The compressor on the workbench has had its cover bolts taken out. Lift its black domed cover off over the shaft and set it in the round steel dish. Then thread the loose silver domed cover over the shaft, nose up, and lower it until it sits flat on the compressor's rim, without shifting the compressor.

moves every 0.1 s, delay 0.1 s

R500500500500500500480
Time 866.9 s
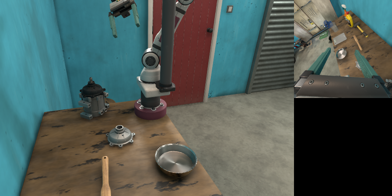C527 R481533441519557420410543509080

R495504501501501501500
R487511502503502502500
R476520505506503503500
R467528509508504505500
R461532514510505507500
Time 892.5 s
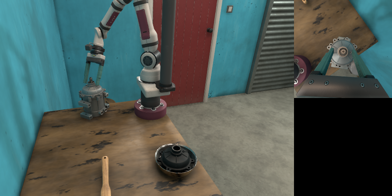C527 R430604486482588456408500538060

R500490500
R500481501
R501472501
R502464504
R504460509
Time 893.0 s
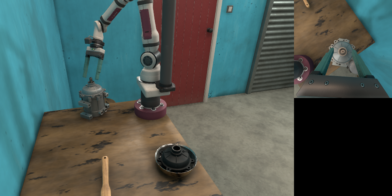C527 R431595487482588456408500538060

R505462512
R505468511
R504475509500499500500
R503483507
R502490504
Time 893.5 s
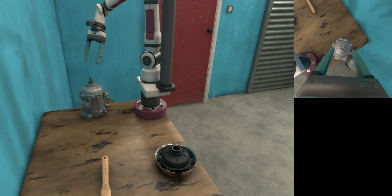C527 R433578492481588456408499538060

hold
R500499500
hold
hold
hold
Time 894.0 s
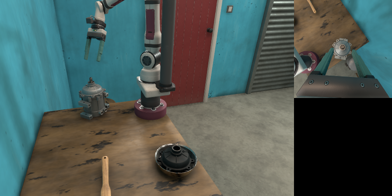C527 R433576493482588456407500538060

hold
hold
hold
hold
hold
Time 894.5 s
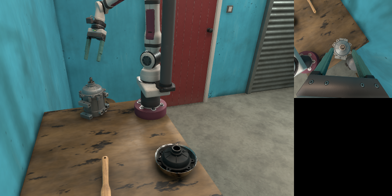C527 R433576493482588456407500538060

done
